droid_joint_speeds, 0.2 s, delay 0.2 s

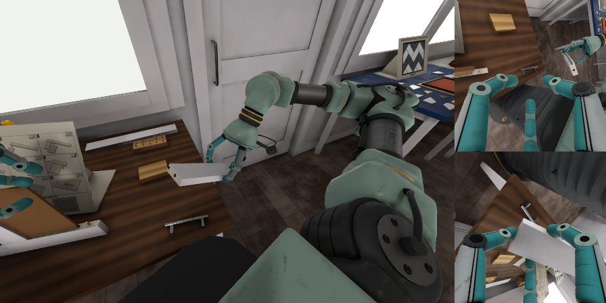R joints 110 80 -102 127 -81 82 109, 342 -261 177, 0 58 -82, 0 82 58, 55, tips 0 -32 145, 33 19 146, -32 19 146. L joints 93 48 -66 107 -85 88 -53, 454 90 301, 0 -71 -71, 0 -71 71, 46, tips 0 31 146, 27 -15 146, -27 -15 146. Torso joints 279. Base. Head -40 42. Camera 89 -61 541, 56 -48 -67, -65 -76 0

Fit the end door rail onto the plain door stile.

[-0.01, 0.05, -0.01, -0.04, 0.01, 0.03, -0.10, 0.72, 0.000, 0.000, 0.000, 0.000, 0.000, 0.000, 0.000, 0.000, 0.000, 0.02, -0.06, -0.01, 0.00, -0.03, -0.01, 0.07, 0.67, 0.000, 0.000, 0.000, 0.000, 0.000, 0.000, 0.000, 0.000, 0.000, 0.000, 0.000, 0.004, 0.01, 0.00, 0.00]
